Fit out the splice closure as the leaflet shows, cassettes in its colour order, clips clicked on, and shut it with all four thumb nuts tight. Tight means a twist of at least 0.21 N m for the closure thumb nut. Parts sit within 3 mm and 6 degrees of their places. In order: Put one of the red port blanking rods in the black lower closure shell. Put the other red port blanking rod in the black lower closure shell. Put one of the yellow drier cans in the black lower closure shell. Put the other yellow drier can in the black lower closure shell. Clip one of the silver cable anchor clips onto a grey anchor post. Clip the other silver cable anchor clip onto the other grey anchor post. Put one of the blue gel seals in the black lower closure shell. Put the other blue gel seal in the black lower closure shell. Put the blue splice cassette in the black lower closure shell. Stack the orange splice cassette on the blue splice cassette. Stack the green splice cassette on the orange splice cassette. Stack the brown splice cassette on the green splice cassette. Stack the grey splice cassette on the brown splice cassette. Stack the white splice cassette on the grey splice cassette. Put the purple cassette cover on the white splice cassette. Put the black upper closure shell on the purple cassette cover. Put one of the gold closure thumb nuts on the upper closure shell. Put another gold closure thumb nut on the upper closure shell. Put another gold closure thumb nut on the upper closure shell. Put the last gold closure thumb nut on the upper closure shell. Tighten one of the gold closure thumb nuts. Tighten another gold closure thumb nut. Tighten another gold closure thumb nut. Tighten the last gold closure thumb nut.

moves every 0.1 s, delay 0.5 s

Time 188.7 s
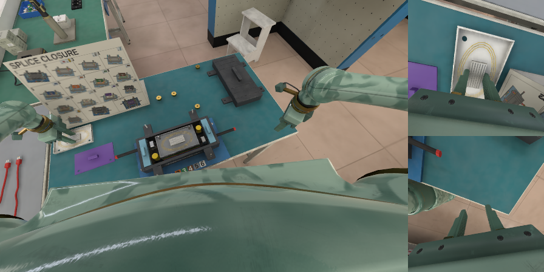C566 R574623312499600500557500582042e629543271 L341654313500600501465499594031e371566256

L526458498500519499500
L542471497500527500500
L552486496499532500500
L554495496499534499500
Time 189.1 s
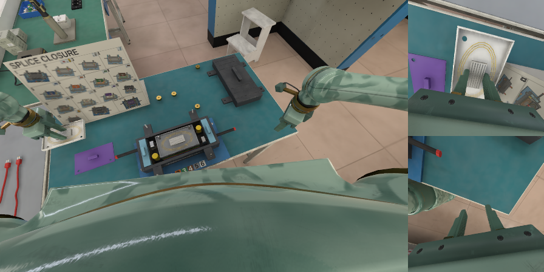C566 R574623312499600500557500582042e629543271 L341639313499600501466499594031e366559251

L553500497499535499500e500498501
L550500497499535499500
L548500497500535499500
L547500496500535499500
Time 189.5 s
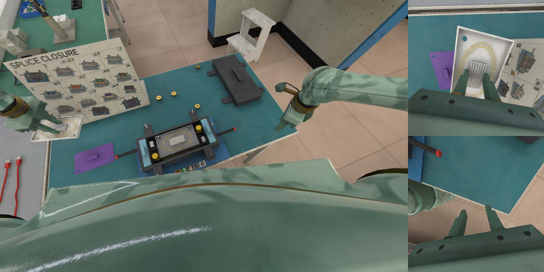C566 R574623312499600500557500582042e629543272 L353624313499600501496499600031e362550243

L546500497500535499500
L545500497499535500500
L543500497499534500500
L543499497500534500500
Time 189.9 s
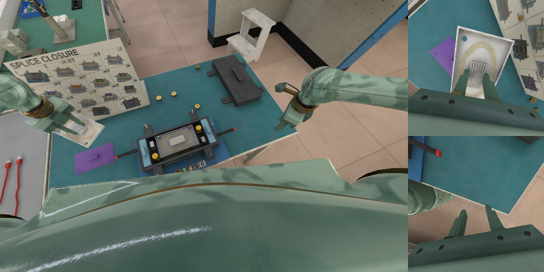C566 R574623312499600500557500582042e629543271 L375624311500600500545500589031e362549242

L543499497500534500500
L543500497500534500500
L543500497500534499500
L543500496499534499500
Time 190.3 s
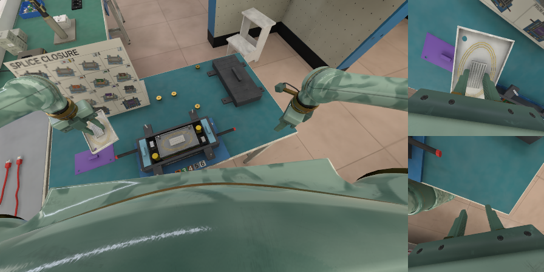C566 R574623312499600500557500582042e629544272 L394624310500600500584500555031e363552246

L544499496499534500500
L546499497500534500500
L548500497500534500500
L549500496500534499500
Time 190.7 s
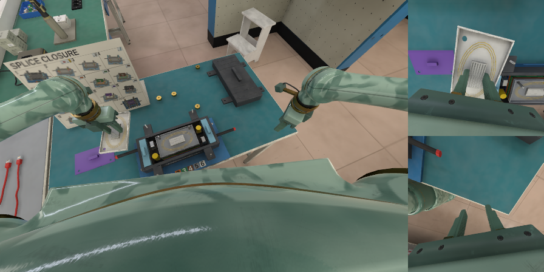C566 R574623312499600500557500582042e629544272 L413624308500600500600500507031e366558252

L549499496500533499500
L550499496500532500500
L547500496500528500500
L543501497500524500500
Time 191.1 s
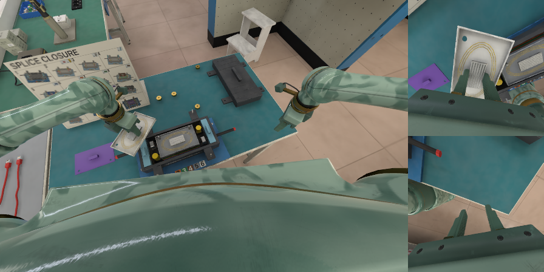C566 R574623312499600500557500582042e629544271 L432624307500600499590500457031e373564262

L536504497500519499500
L529506498500514499500
L520510499501509499500
L512512499501505500500
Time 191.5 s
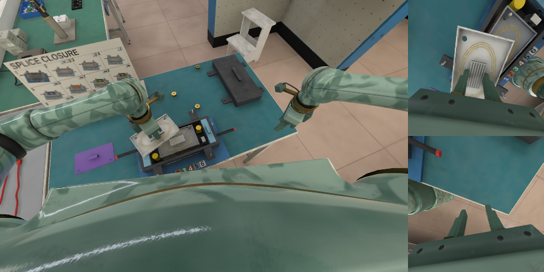C566 R574623312499600500557500582042e629544272 L453624305500600499560499420031e385570275

L505508499
L501503499
hold
hold
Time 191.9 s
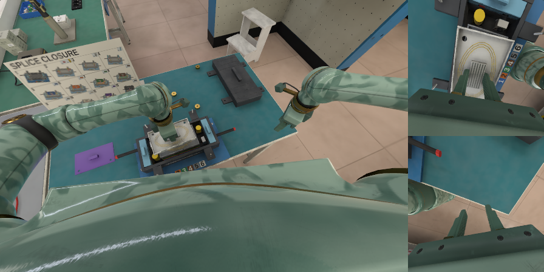C566 R574623312499600500557500582042e629544272 L467627304500600498537499407031e397574283

hold
L500500500
L500502500
L500504499
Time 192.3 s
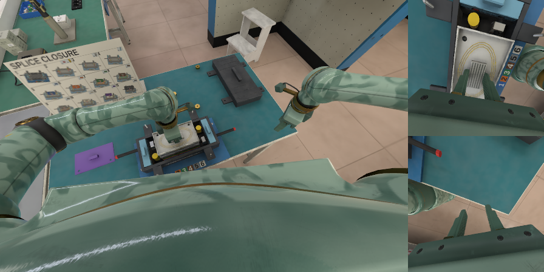C566 R574623312499600500557500582042e629544271 L469630304500600499535499406031e400577283

L500505499
L500505499
L500505500
L500505500
L500504500
L500504500
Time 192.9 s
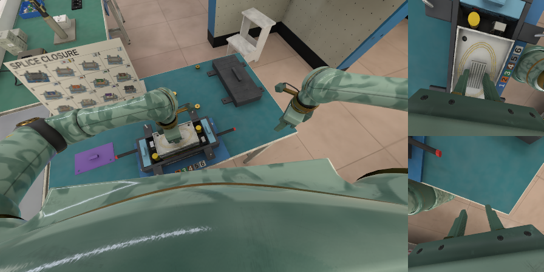C566 R574623312499600500557500582042e629544271 L469631304500600499535499406031e400578283

L500505500
L500505499
L500505499
L500504499
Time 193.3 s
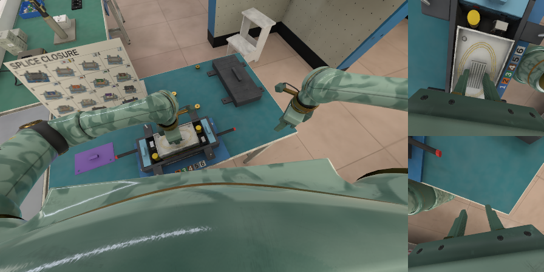C566 R574623312499600500557500582042e629544271 L469633304500600499535499406031e401579282

L500504500e501506496
L500499500e500500500
hold
hold
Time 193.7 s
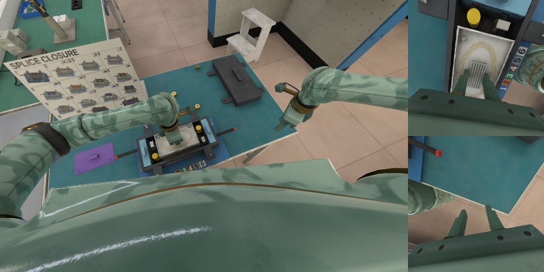C566 R574623312499600500557500582042e629544271 L469635304500600499535499406031e401580281

hold
hold
hold
L500500500500500500511
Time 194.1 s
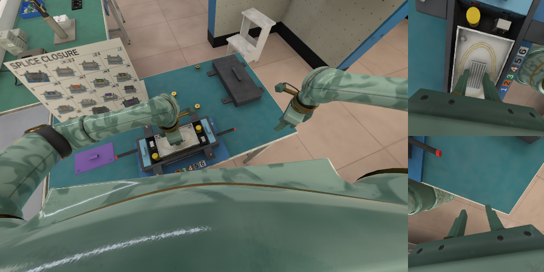C566 R574623312499600500557500582042e629543272 L469636304500600499535499406031e401581281

hold
hold
hold
L499497499500499500500
L497489499500495500500
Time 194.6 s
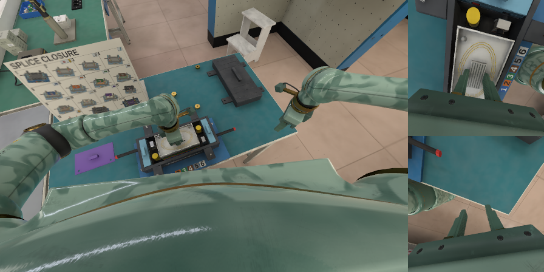C566 R574623312499600500557500582042e629543271 L469636304500600499535499406031e401581281

L493480499500490500500
L484476497500483500500
L473478495500477500500
L463486494499471500500
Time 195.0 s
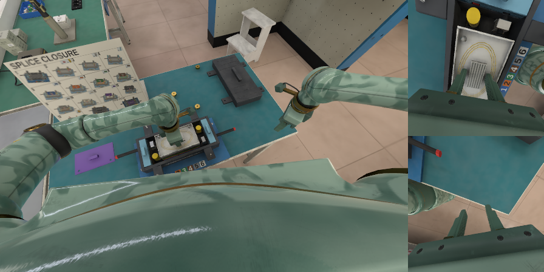C566 R574623312499600500557500582042e629543271 L469636304500600499535499406042e401581281

L457494494499467500492
L457499493499466500500
L458500493500466500500
L460500494500466500500
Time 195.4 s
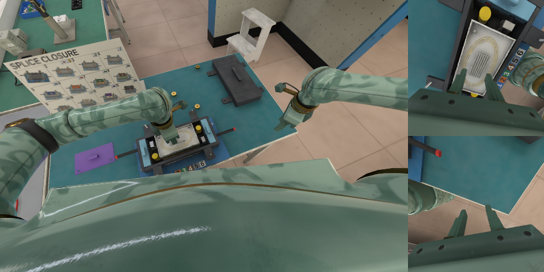C566 R574623312499600500557501582042e629543271 L464628303500600500552500415042e397576281

L462500494500466500500
L463500494499467501500
L464499494499467501500
L465500495500466500500
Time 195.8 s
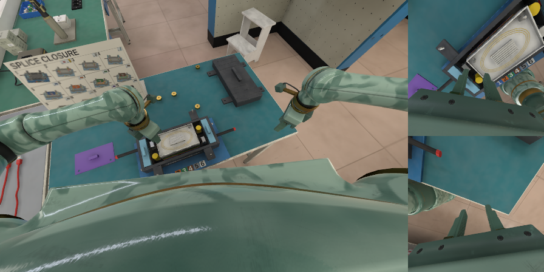C566 R574623312499600500557500582042e629543271 L447626301501600499586499449034e383569273

L464500495500466500500
L464500494500466500500
L464500494500466500500
L464500495500466500500
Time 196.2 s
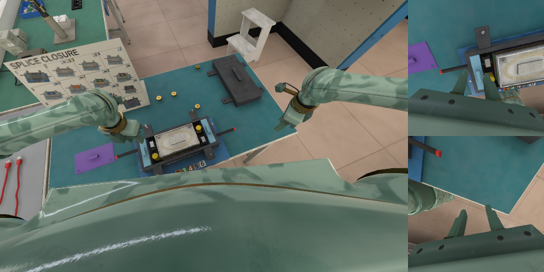C566 R574623312499600500557500582042e629543271 L430626298500600499600500496034e372563260

L464499495500466500500
L464499494500466500500
L462500494500466501500
L462500494500467501500
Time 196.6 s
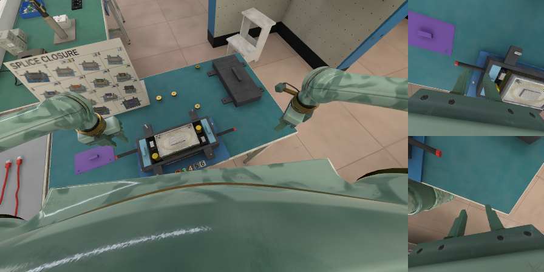C566 R574623312499600500557500582042e629543271 L415626296501600500589500546034e365556249

L460500494500467500500
L458501494500466500500
L459506494500467500500
L465516494500470500500
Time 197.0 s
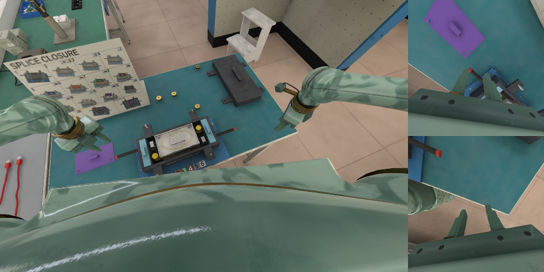C566 R574623312499600500557500582042e629543271 L400626294501600500555500583034e361548239

L472524495500473500500
L484527497500478500500
L493528499500483501500
L498523500500490501500
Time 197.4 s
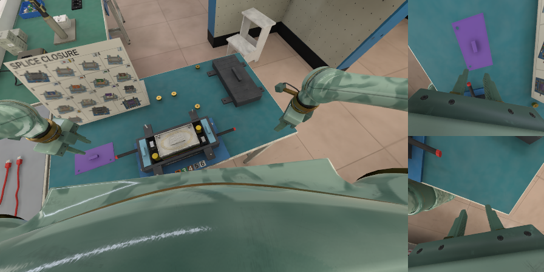C566 R574623312499600500557500582042e629544272 L382626292500600500508500600034e359541231

L500517500500496500500
L501510499500499500500
L500503499
hold
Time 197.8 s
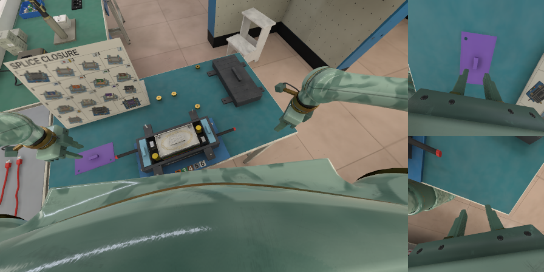C566 R574623312499600500557500582042e629543271 L372637290501600500471500596034e360542230

hold
hold
L500506500
L501512499
